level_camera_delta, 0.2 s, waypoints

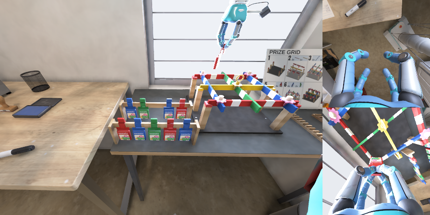R 267 91 540, -1 100 2, -99 -1 -15, 6, tips 0 -7 122, 8 0 123, 0 12 122, -12 0 122. L -393 58 11, 0 100 0, 82 0 58, 48, tips 0 31 123, 31 0 123, 0 -31 123, -31 0 123. Base. Head -32 38. Camera 1139, 0 62 79, 100 0 0

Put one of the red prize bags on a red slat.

R553493528501546501494t500513491i479500486m500481489r521500487 L500500500500500500499t500500500i500500501m500500500r500500500 B500500500
